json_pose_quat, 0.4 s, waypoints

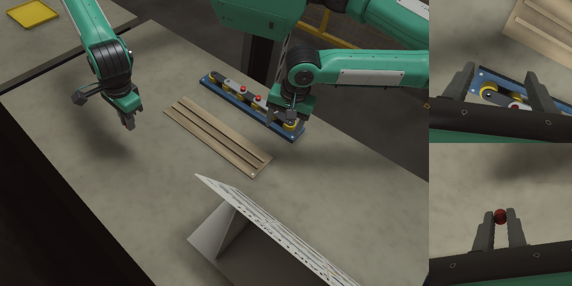R 642 -150 116, 1 -1 -100, -30 -96 1, 17. L 458 233 112, -1 -1 -100, 0 -100 1, 70. Base. Camera 1029 284 742, -55 -25 -80, -44 90 2
{"right": {"position": [0.642, -0.150, 0.116], "rotation": [0.004, 0.989, -0.149, 0.007], "gripper": 0.017}, "left": {"position": [0.458, 0.233, 0.112], "rotation": [0.003, 1.000, 0.000, -0.005], "gripper": 0.070}, "base": [0.000, 0.000, 0.000]}

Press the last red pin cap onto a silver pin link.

{"right": {"position": [0.492, -0.086, 0.114], "rotation": [0.004, 0.989, -0.149, 0.004], "gripper": 0.008}, "left": {"rotation": [0.003, 1.000, 0.000, -0.004]}}
